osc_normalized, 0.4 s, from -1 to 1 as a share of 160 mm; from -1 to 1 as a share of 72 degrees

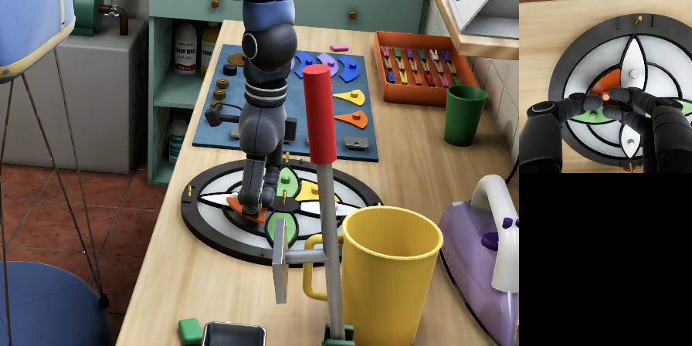R 693 -451 873, -1 1 -100, 0 100 1, 4, tips 0 -16 159, 15 15 161, -15 6 158. Base. Camera 869 -1579 1522, -14 88 -46, 98 19 7

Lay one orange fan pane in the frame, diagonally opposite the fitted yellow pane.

[-0.001, -0.001, -0.025, -0.003, -0.003, -0.005, 1.00, 0.000, 0.000, 0.000, 0.000, 0.000, 0.000, 0.000, 0.000, 0.000, 0.000, 0.000, -0.001]
